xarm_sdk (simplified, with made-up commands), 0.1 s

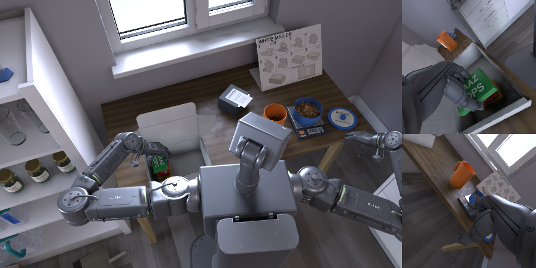R 291 -489 168, 8 4 -100, 84 53 9, 61, tips 12 2 105, 18 75 105, 3 76 105, -11 76 102, -23 75 92. L 328 293 127, -1 0 -100, -24 97 0, 54, tips 13 -2 105, 18 -68 105, 3 -68 105, -11 -68 102, -23 -64 91. Base. Camera -345 132 1261, 57 -1 -82, -7 -100 -3
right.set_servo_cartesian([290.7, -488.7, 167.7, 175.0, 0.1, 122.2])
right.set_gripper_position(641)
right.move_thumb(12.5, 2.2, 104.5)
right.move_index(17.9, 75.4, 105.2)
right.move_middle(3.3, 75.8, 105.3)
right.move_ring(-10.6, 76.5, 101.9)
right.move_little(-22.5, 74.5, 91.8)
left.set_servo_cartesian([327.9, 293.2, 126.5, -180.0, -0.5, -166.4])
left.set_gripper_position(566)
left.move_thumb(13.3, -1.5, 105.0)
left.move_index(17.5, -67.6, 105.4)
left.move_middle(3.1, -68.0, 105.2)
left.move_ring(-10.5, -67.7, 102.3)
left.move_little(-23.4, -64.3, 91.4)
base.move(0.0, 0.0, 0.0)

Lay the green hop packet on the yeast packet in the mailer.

right.set_servo_cartesian([290.1, -488.6, 167.9, 175.0, 0.1, 122.2])
right.set_gripper_position(640)
right.move_thumb(12.6, 1.6, 104.6)
right.move_index(17.9, 75.6, 105.2)
right.move_middle(3.4, 76.0, 105.3)
right.move_ring(-10.6, 76.6, 101.9)
right.move_little(-23.3, 77.3, 90.9)
left.set_servo_cartesian([329.5, 292.3, 93.1, -179.9, -0.2, -166.6])
left.set_gripper_position(410)
left.move_thumb(12.9, -12.3, 105.0)
left.move_index(17.4, -60.5, 104.8)
left.move_middle(3.2, -66.6, 104.4)
left.move_ring(-10.4, -66.9, 102.1)
left.move_little(-23.4, -63.9, 91.4)
base.move(0.1, 0.0, 0.0)
